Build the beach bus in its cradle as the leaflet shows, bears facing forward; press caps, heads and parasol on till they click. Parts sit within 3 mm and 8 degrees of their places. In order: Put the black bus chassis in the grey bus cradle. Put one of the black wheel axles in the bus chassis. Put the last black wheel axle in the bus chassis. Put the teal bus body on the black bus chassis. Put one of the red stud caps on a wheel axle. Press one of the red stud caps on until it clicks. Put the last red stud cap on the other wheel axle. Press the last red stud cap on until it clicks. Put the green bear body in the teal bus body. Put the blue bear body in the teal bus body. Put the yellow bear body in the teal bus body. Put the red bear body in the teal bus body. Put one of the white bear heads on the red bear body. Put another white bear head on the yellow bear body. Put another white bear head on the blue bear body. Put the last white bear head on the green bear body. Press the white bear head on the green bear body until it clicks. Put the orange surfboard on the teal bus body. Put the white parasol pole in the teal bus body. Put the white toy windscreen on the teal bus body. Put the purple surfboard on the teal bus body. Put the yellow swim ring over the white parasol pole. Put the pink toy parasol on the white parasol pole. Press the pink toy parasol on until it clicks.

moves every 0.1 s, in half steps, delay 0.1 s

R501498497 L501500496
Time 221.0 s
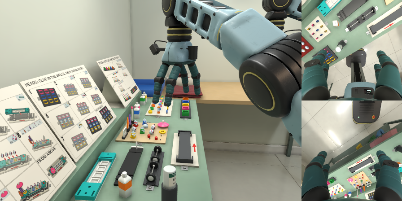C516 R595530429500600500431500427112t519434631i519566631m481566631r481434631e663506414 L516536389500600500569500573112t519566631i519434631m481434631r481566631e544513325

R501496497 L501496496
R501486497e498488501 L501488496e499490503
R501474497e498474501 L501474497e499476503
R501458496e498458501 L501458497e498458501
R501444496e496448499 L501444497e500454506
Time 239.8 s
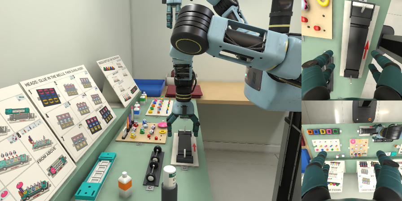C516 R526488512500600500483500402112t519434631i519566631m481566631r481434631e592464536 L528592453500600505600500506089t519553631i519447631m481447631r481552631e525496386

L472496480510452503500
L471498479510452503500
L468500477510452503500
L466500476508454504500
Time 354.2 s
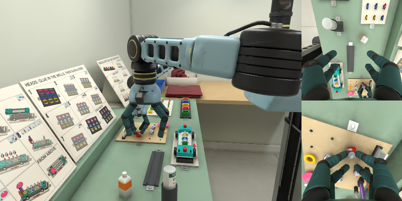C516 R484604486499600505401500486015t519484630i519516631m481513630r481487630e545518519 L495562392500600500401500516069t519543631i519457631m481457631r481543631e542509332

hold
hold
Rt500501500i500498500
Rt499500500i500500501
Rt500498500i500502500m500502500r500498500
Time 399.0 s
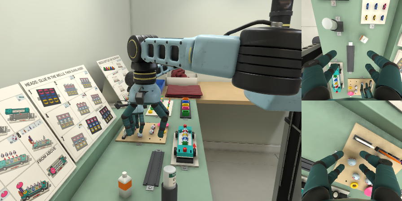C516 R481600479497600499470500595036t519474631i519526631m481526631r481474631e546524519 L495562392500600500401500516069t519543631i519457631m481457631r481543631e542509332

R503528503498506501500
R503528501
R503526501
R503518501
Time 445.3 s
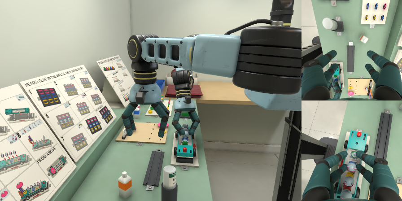C516 R533591449503588453400500494018t518483631i519517631m481518631r481482631e557512541 L495562392500600500401500516069t519543631i519457631m481457631r481543631e542510332

R502510499
hold
Rm500481493r500520493
hold
hold
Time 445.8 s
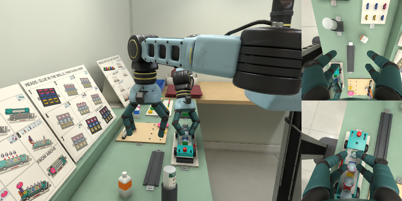C516 R533591450503589454400500494018t518483631i519517631m481518631r481482631e557512541 L495562392500600500401500516069t519543631i519457631m481457631r481543631e542509332

R503506501m500480493
R503500501t500493500i500507500m500487495r500513494
Rt500485500i500515500m500497497r500503497
Rm500500497r500501497
Rm500502498r500499498
Rm500504499r500497499
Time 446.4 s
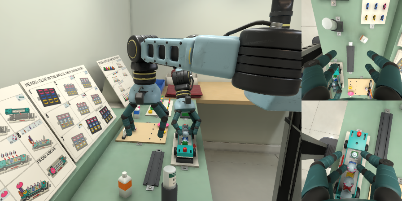C516 R533591450503588453400500494046t518469631i519530631m481520629r481480629e557512541 L494562392500600500401500516069t519543631i519457631m481457631r481543631e542509332

Rm500505500r500494500
Rm500508501r500491501
Rm500509502r500491502
Rr500493502
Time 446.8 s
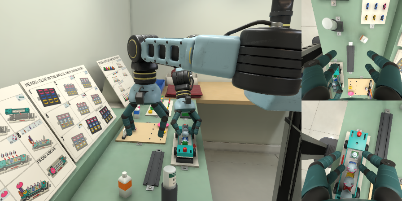C516 R533591450503588453400500494048t518468631i519532631m481528630r481473630e558512541 L495562392500600500401500516069t519543631i519457631m481457631r481543631e542509332

Rr500495501
hold
hold
R501480502m500501500
R499462504500502500500
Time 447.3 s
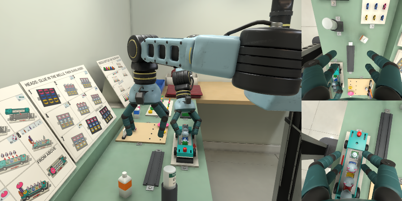C516 R533591450503588453400500494048t518468631i519532631m481531631r481468631e558512541 L495562392500600500401500516069t519543631i519457631m481457631r481543631e542509332

R488452513503510501500
R478458523506520500500t500505500i500495500m500495500r500505500
R470474530511532500500
R467486533513540500500t500505500i500495500
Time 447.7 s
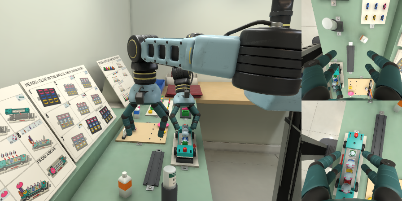C516 R531584452500589455400500501043t518470631i519530631m481530631r481470631e560507543 L495562392500600500401500516069t519543631i519457631m481457631r481543631e542509332

R464494536515544499500i500495499m500496499r500504499
R463496539514544497500t500509498i500486497m500487497r500513497
R458496543514544497500t500503499i500495499m500495499r500504499
R456498543514544497500t500498501i500503501m500502501r500498501
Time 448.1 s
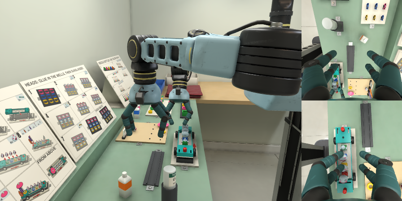C516 R523583459490593464404501529025t518478630i519519630m481520629r481479629e561504543 L495562392500600500401500516069t519543631i519457631m481457631r481543631e542509332

R453498547513544495500e499480490
R452500545513544495500
R452498545513544493500
R452498545513544493500
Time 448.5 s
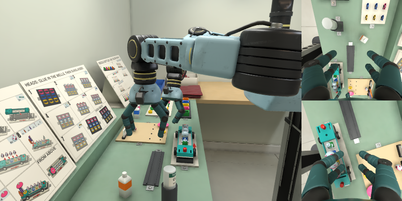C516 R515583467485596474415501552036t518474631i519526631m481525631r481474631e560501541 L495562392500600500401500516069t519543631i519457631m481457631r481543631e542510332

R453498547513546493500m500501500
R453498547513546493500
R453500547512544492500
R452498545509544490500
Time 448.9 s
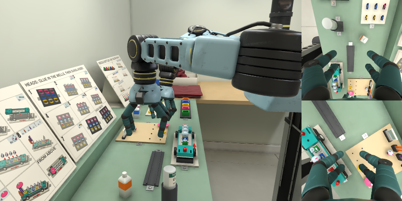C516 R506583475485598485431500573036t518474631i519526631m481526631r481474631e559500539 L495562392500600500401500516069t519543631i519457631m481457631r481543631e542509332

R452500545509544490500
R452500545509544490500
R453502547509544488500
R454502544507544489500
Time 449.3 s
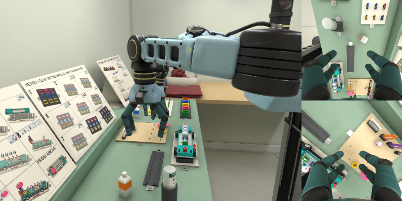C516 R499583482488599493449500586036t518474631i519526631m481526631r481474631e556501536 L495562392500600500401500516069t519543631i519457631m481457631r481543631e542510332

R456508543507544489500
R459516540505544490500
R460524538504544488500
R463532534504544488500
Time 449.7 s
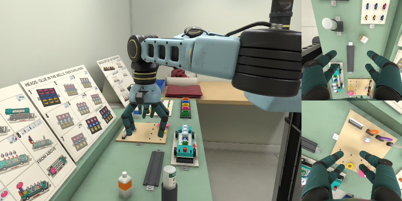C516 R492585489494600498473500596036t518474631i519526631m481526631r481474631e553504532 L495562392500600500401500516069t519543631i519457631m481457631r481543631e542509332

R467538531502544489500
R472544529502544489500
R475548526500542489500
R480548522500538489500
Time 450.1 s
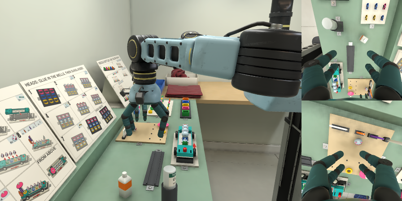C516 R486591494502600500499500600036t518474631i519526631m481526631r481474631e549511527 L495562392500600500401500516069t519543631i519457631m481457631r481543631e542509332

R483540519501532491500
R490530512501524496500
R494516508
R499506504500506500500
